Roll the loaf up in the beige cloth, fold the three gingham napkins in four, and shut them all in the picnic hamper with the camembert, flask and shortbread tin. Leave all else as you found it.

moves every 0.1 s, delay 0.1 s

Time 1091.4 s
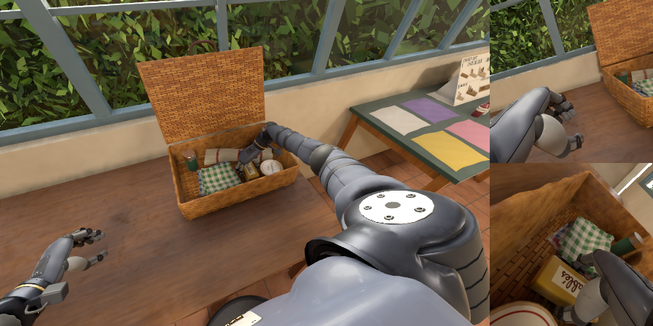C548 R505669389500600500409500459056t517509625i523580626m506579625r490543556l478542551e558595337 L406628291521585548547534419030t515476624i521430626m504431625r487430622l473428609e377574177 E465548

Rt499500500r500499505l500498504
Rt499502500r500499504l500500505
Rt499502500r500501505l501500505
Rl501499504
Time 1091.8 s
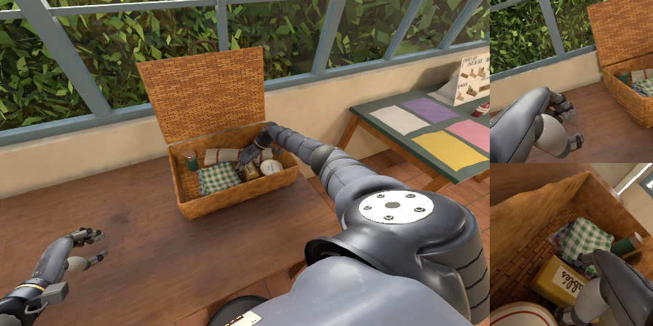C548 R505669389500600500409500459063t516507625i523585625m506585625r490541561l478540555e558595336 L406628291521585548547534419030t515476624i521430626m504431625r487430622l473428609e377574177 E465548

Rr500500503l501499503
Rr500500502
hold
Rr500499501
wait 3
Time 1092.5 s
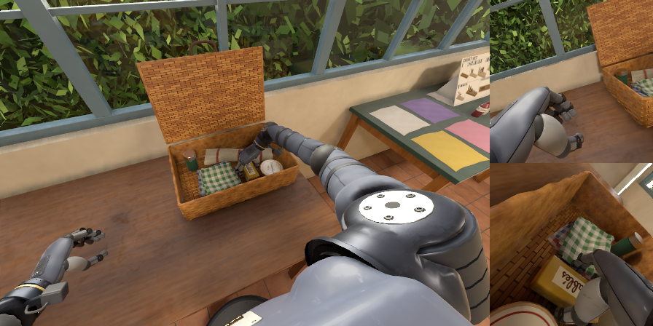C548 R505669389500600500409500459062t515508625i523585625m506585625r490540566l479539560e558595336 L406628291521585548547534419030t515476624i521430626m504431625r487430622l473428609e377574177 E465548

R500497500
R500494500e504495503
R500491500
R501489500
R500486500
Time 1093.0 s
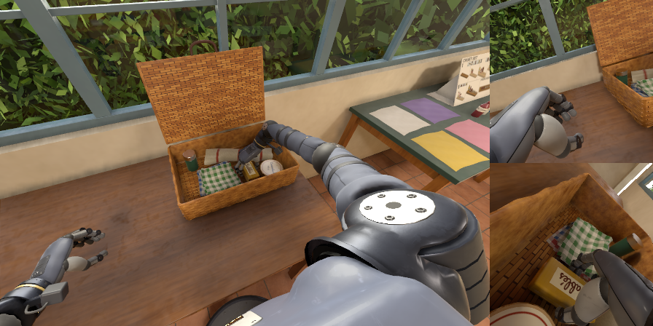C548 R505667389500600501409500459062t515508625i523585625m506585625r490540566l479539560e560594337 L406628291521585548547534419030t515476624i521430626m504431625r487430622l473428609e377574177 E465548

R500484500
R500480500
R500477500
R500474500
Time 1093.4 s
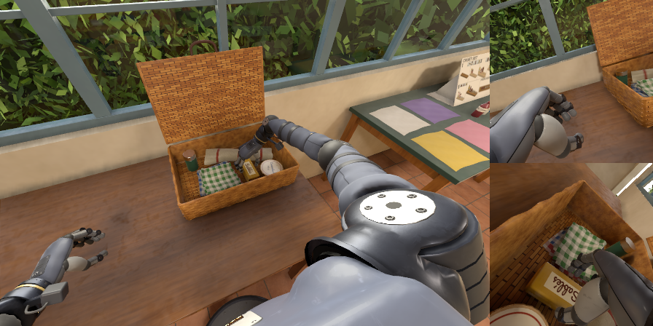C548 R505660389500600501409500459062t515508625i523585625m506585625r490540566l479539560e564591337 L406628291521585548547534419030t515476624i521430626m504431625r487430622l473428609e377574177 E465548

R500473500499500500500
R500472500
R500471500
R500470500
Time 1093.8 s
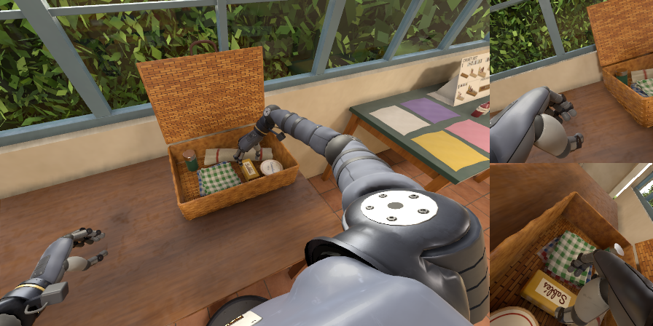C548 R505649389500600500409500459062t515508625i523585625m506585625r490540566l479539560e568587338 L406628291521585548547534419030t515476624i521430626m504431625r487430622l473428609e377574177 E465548

R500473500
R500484499
R500494500
hold
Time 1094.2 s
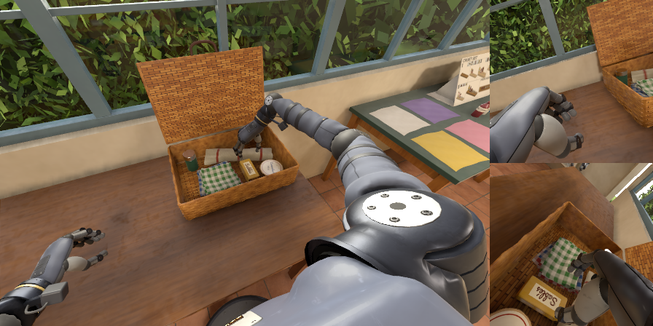C548 R505638389500600500409500459062t515508625i523585625m506585625r490540566l479539560e571584339 L406628291521585548547534419030t515476624i521430626m504431625r487430622l473428609e377574177 E465548

hold
Re501496501 L500499500
R500496499e501492501 L500495500e500495500
R501488500e501487500 L500488500e500488500
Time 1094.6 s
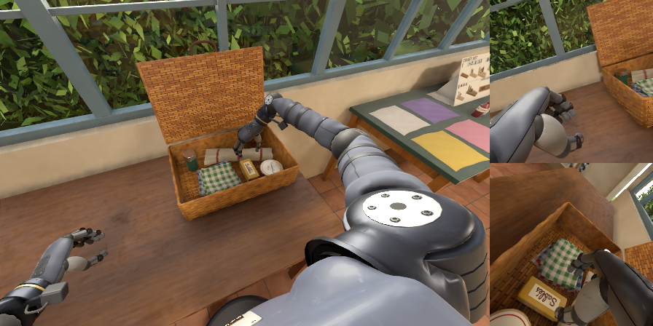C548 R505638389500600500409500459062t515508625i523585625m506585625r490540566l479539560e571583339 L406628291521585548547534419030t515476624i521430626m504431625r487430622l473428609e377574177 E465548

R501481500e500481500 L500481500e500481500
R500475500e501477500 L500475499e500477499
R500474500e501477500 L500474499e500476499
R500476500e500478500 L500476500e500478500
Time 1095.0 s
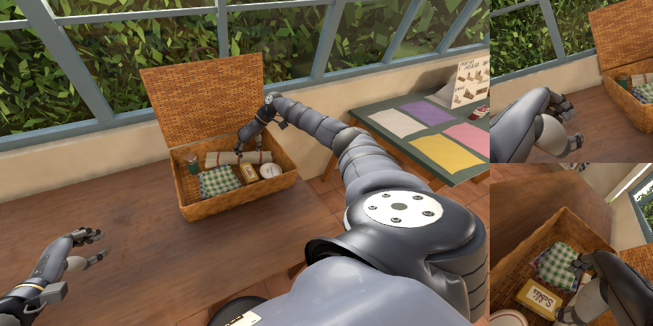C548 R505637389500600500409500459062t515508625i523585625m506585625r490540566l479539560e571582339 L406627291521585548547534419030t515476624i521430626m504431625r487430622l473428609e377573177 E465548

R500477500e500478500 L500477500e500478500
R500479500e500479500 L501479500e500479500
R500480500e500479500 L500480500e500479500
R500483500e499480500 L500483500e500481501
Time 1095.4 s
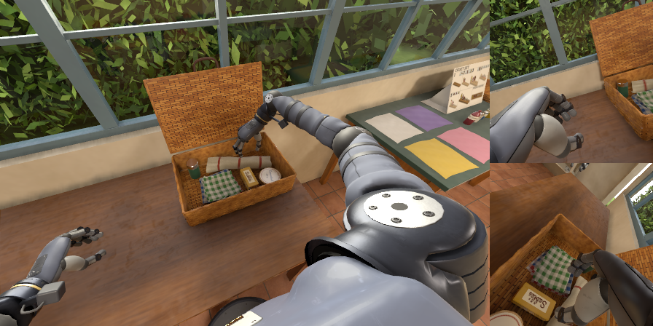C548 R505636389500600500409500459062t515508625i523585625m506585625r490540566l479539560e571582339 L406626291521585548547534419030t515476624i521430626m504431625r487430622l473428609e377573177 E465548

R500490500e499486499 L500490500e500487501
hold
hold
hold
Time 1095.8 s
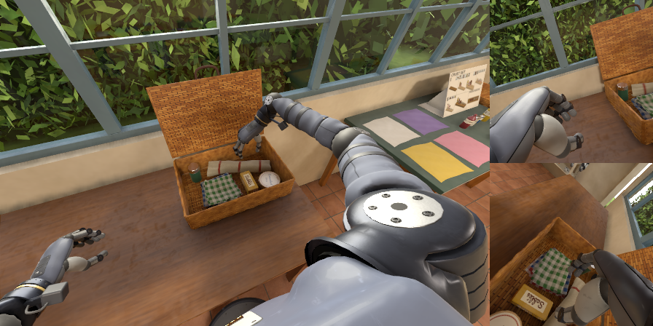C548 R505638389500600500409500459062t515508625i523585625m506585625r490540566l479539560e571583339 L406628291521585548547535419030t515476624i521430626m504431625r487430622l473428609e377574177 E465548

hold
Ri500499500m500499500
R500497500500501500500t500509500i500491500m500491500
R499495502500502501500t500511500i500488500m500488500
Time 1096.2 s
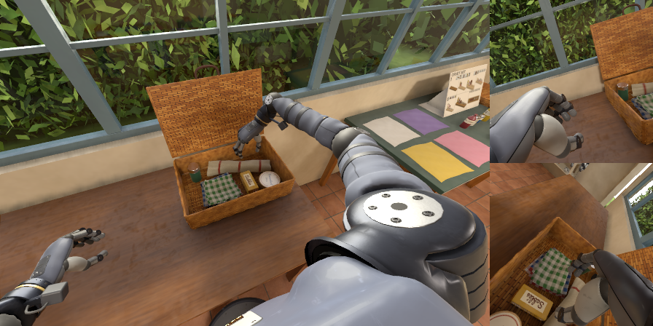C548 R505638389500600500409500459062t515508625i523585625m506585625r490540566l479539560e571583339 L406628291521585548547534419030t515476624i521430626m504431625r487430622l473428609e377574177 E465548

R497488505501506504500t500511500i500489500m501489500
R495481507501510506500t500503500i500495500m501495500
R494477508500513507500t500503500i500498500m500498500
R493475509500514507500t500504500
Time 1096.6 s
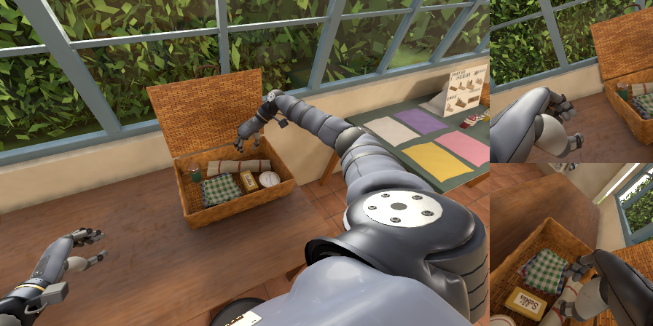C548 R504633391495600501406496467038t515519625i523572625m507572625r490540566l479539560e573582339 L406628291521585548547534419030t515476624i521430626m504431625r487430622l473428609e377574177 E465548

R492474510501514507500t500504499i500497499m500497499
R492474510501514508500t500502500i501500500m500499500
R492474510501515508500
R492474510501515508500i500501500
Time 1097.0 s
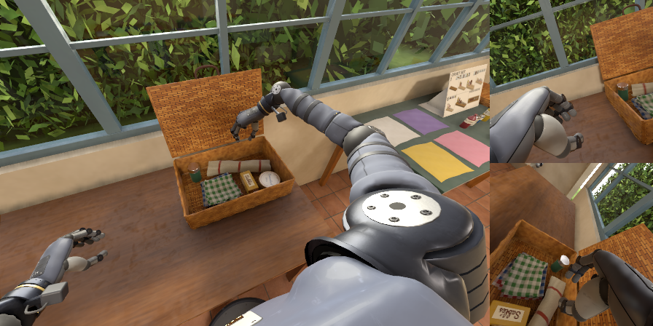C548 R500622395485599504402485487033t515522624i524570625m506570625r490540566l479539560e577580338 L406628291521585548547534419030t515476624i521430626m504431625r487430622l473428609e377574177 E465548

R492475509500514508500m500501500
R493475509500514507500
R492474510501514507500
R492474510501514508500
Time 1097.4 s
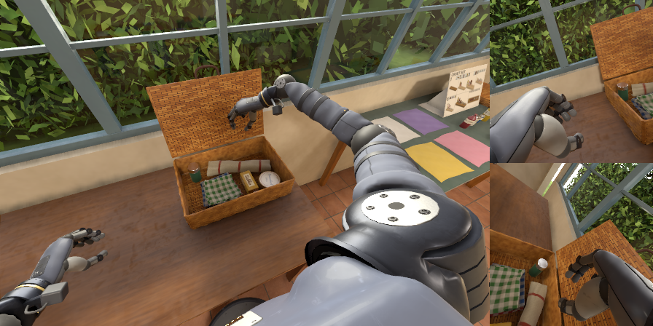C548 R496611400475597508404475508034t515522625i524571625m506571625r490540566l479539560e581578336 L406628291521585548547534419030t515476624i521430626m504431625r487430622l473428609e377574177 E465548

R492475509501514508500e508491499
R492475509501514508500
R492474510501514508500
R492474509501514508500
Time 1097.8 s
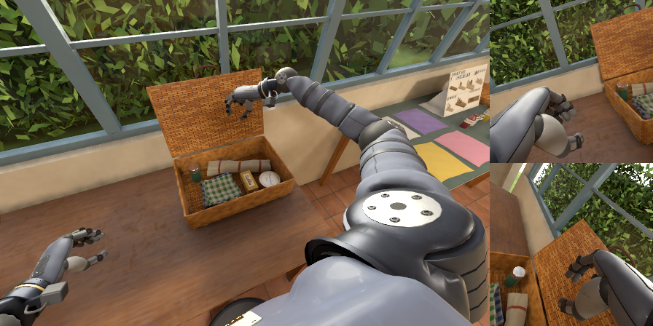C548 R492600404467593515411464528034t515522625i524571625m506571625r490540566l479539560e584575336 L406628291521585548547534419030t515476624i521430626m504431625r487430622l473428609e377574177 E465548

R492475510501515507500
R491476511502515507500
R488478514503514507500
R486480517505513507500
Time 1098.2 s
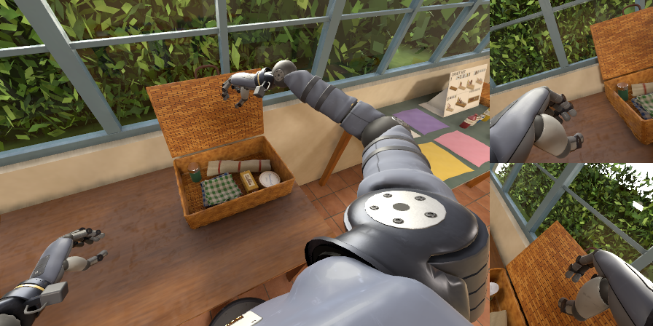C548 R488589409462589525423454545034t515522625i524571625m506571625r490540566l479539560e585572336 L406628291521585548547534419030t515476624i521430626m504431625r487430622l473428609e377574177 E465548

R485481520506514506500
R484482521507514506500
R484482522507514506500
R485482522507514505500
